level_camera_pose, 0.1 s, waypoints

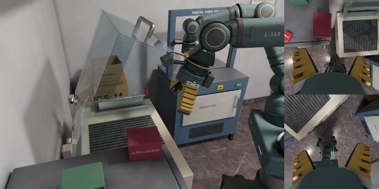R 235 405 1043, 0 100 0, 25 0 97, 87. L 96 303 495, -37 93 -3, -4 2 100, 87. Camera 1642, -1 49 87, 100 1 0
R559601511500600500525500597087 L524576374463593497496502600087

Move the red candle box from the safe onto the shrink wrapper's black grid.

L509582363452587494487500599087
